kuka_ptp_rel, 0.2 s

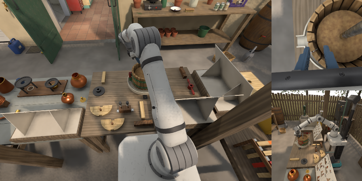R joints -13 52 68 -27 66 -65, 733 59 227, 5 -42 -91, -100 -2 -4, 29. Torso joints 556. Base. Head -5 53. Camera -2 144 819, 60 -5 -80, -8 -100 0

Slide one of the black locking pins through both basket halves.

PTP_REL {A1 -1.92, A2 -7.50, A3 13.32, A4 -0.04, A5 -11.11, A6 4.86}
